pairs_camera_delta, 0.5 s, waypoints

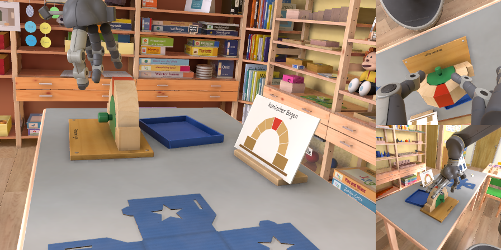R -222 -111 894, -1 96 27, 12 -27 96, 59, tips 0 -42 175, 30 124 157, 0 40 178, -30 125 157. Base. Camera 1041, 7 -96 -28

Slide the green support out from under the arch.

position x=+3 y=+52 z=+7 rotation rx=+3.9 ry=-28.2 rz=-19.0 grip=+1 thumb thumb_x=+0 thumb_y=+0 thumb_z=+0 index index_x=+0 index_y=+0 index_z=+0 middle middle_x=+0 middle_y=+1 middle_z=+0 ring ring_x=+0 ring_y=+0 ring_z=+0 | base forward=+0 left=+0 turn_left=+0.0
